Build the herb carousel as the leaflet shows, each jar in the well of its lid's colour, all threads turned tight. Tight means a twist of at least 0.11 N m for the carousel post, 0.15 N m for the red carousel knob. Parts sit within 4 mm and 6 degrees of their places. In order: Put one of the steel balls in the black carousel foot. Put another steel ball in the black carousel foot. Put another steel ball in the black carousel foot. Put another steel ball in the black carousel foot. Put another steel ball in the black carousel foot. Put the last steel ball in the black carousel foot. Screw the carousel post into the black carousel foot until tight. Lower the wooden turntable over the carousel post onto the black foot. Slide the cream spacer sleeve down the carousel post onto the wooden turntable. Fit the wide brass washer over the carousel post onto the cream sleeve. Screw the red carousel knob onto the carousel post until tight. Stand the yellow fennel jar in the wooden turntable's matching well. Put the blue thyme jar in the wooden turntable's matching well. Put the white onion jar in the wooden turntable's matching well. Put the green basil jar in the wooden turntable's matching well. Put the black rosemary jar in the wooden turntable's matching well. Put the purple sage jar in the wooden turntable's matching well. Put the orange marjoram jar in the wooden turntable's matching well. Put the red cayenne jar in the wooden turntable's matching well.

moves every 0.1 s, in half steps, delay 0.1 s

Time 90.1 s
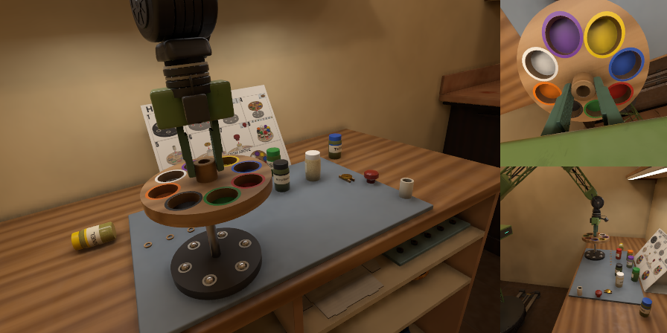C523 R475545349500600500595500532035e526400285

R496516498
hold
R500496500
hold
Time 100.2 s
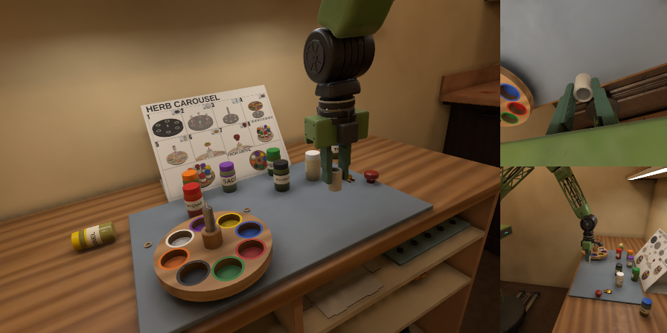C523 R533565372500600500595500532027e560408311

R405470462
R405470462
R404470465
R406470464
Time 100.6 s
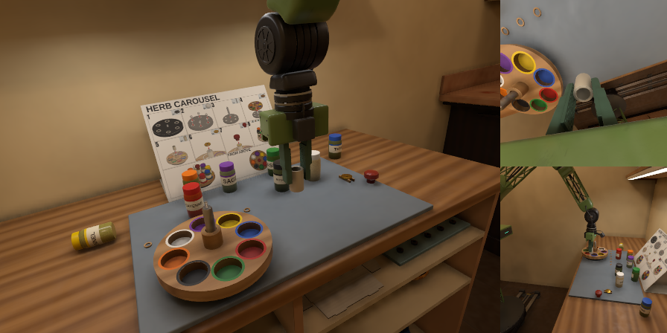C523 R513558364500600500595500532027e548404302

R406470464
R403470463
R403470463
R406470464
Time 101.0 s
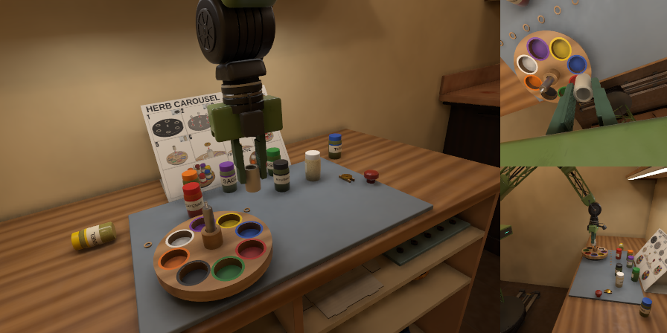C523 R492552356500600500595500532027e536402294

R418478468
R431490474
R457510484
R481522492
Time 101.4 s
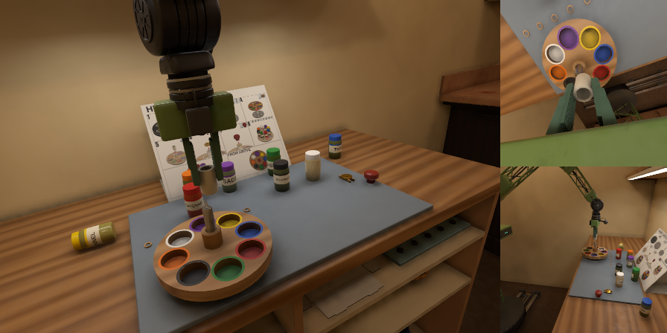C523 R476548349500600500595500532027e527402287

R495518499
hold
hold
hold
hold
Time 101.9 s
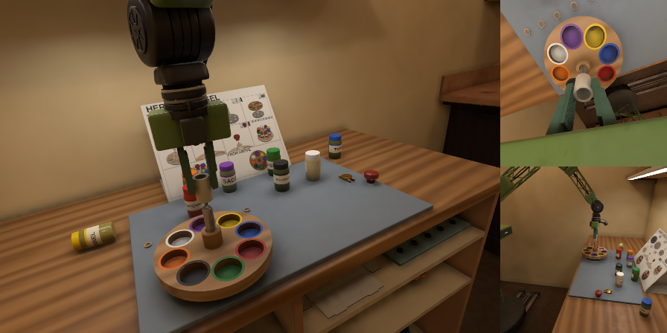C523 R474551349500600500595500532027e524404287

R500504500
R500508500
R500510500
R500510500
R500510500
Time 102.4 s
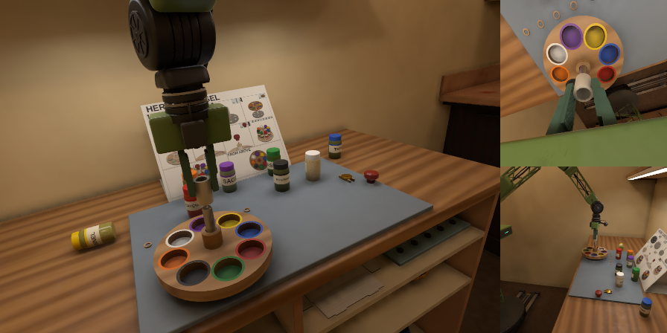C523 R474553349500600500595500532027e524405288

R500512500
R500510500
R500510500
R500510500
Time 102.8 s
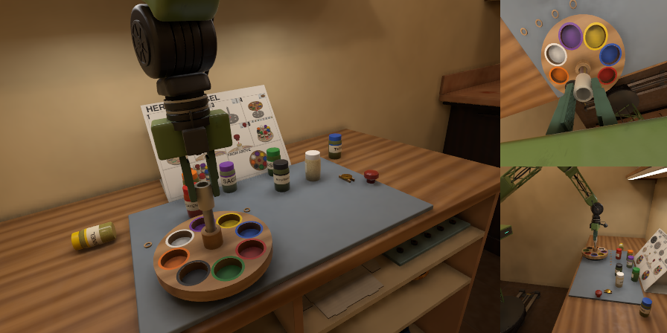C523 R474555349500600500595500532027e523406288

R500508500
R500504500
hold
hold
